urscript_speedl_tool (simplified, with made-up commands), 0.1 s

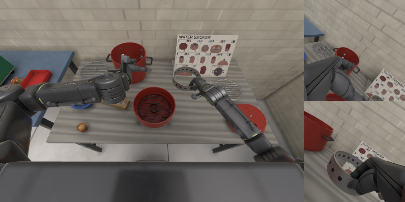R 229 569 435, -17 93 32, -4 -34 94, 0, tips 12 33 104, 20 42 105, 5 44 104, -9 35 47, -18 34 43. L -43 347 376, 74 37 56, 66 -22 -72, 81, tips 13 10 103, 18 -89 104, 3 -89 105, -11 -90 102, -24 -88 86. Base. Head 0 59. Camera 754, 0 86 51, 100 0 0

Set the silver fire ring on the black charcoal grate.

right: speedl(in_tool([0.128, 0.007, -0.093, 0.25, 0.15, -0.66]), a=5)
right: rq_move(255)
right: set_thumb([0.000, 0.000, 0.000])
right: set_index([0.000, 0.000, 0.000])
right: set_middle([0.000, 0.000, 0.000])
right: set_ring([0.000, 0.000, 0.000])
right: set_little([0.000, 0.000, 0.000])
left: speedl(in_tool([0.000, 0.000, 0.000, 0.00, 0.00, 0.00]), a=5)
left: rq_move(0)
left: set_thumb([0.000, 0.000, 0.000])
left: set_index([0.000, 0.000, 0.000])
left: set_middle([0.000, 0.000, 0.000])
left: set_ring([0.000, 0.000, 0.000])
left: set_little([0.000, 0.000, 0.000])
set_base([0.000, 0.000, 0.00])
set_head([0.00, 0.00])
